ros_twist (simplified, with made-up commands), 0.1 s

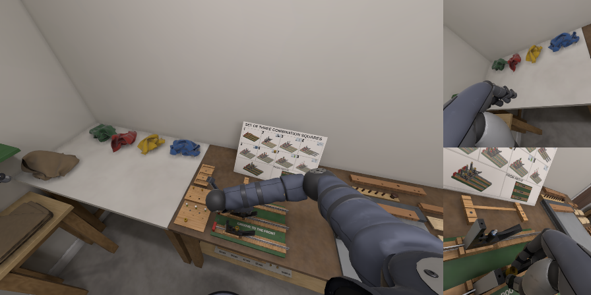R 433 -180 80, 2 -7 -100, 22 -97 7, 2, tips 15 35 124, 16 59 126, 7 45 63, -10 43 56, -22 42 51. L 371 370 479, 0 0 -100, -100 0 0, 96, tips 15 12 123, 21 -106 124, 4 -106 125, -13 -107 122, -28 -104 102. Base. Camera 131 -20 746, 72 -18 -68, -24 -97 0

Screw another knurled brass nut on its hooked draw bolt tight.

right_twist: {linear: {x: 0.000, y: 0.000, z: 0.000}, angular: {x: 0.00, y: 0.00, z: 0.00}}
right_gripper: {position: 0.000}
right_thumb: {thumb_x: -0.010, thumb_y: -0.080, thumb_z: 0.030}
right_index: {index_x: -0.010, index_y: 0.080, index_z: 0.030}
right_middle: {middle_x: 0.000, middle_y: 0.000, middle_z: 0.000}
right_ring: {ring_x: 0.000, ring_y: 0.000, ring_z: 0.000}
right_little: {little_x: 0.000, little_y: 0.000, little_z: 0.000}
left_twist: {linear: {x: 0.000, y: 0.000, z: 0.000}, angular: {x: 0.00, y: 0.00, z: 0.00}}
left_gripper: {position: 0.096}
left_thumb: {thumb_x: 0.000, thumb_y: 0.000, thumb_z: 0.000}
left_index: {index_x: 0.000, index_y: 0.000, index_z: 0.000}
left_middle: {middle_x: 0.000, middle_y: 0.000, middle_z: 0.000}
left_ring: {ring_x: 0.000, ring_y: 0.000, ring_z: 0.000}
left_little: {little_x: 0.000, little_y: 0.000, little_z: 0.000}
cmd_vel: {linear: {x: 0.000, y: 0.000}, angular: {z: 0.00}}
